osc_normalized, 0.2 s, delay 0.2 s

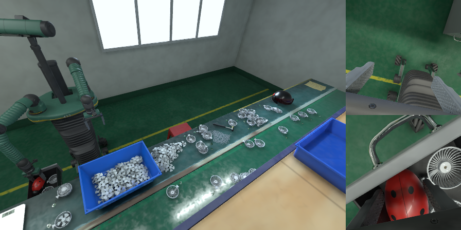R 385 -389 69, 2 0 -100, 33 94 0, 74. L 441 192 505, 0 0 -100, 0 -100 0, 110. Base. Camera 1560 213 1432, -64 43 -64, 53 85 4

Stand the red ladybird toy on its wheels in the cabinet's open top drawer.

[0.000, 0.001, -0.050, 0.000, 0.000, 0.000, -0.25, 0.000, 0.000, 0.000, 0.000, 0.000, 0.000, -1.00, 0.000, 0.000, 0.000]
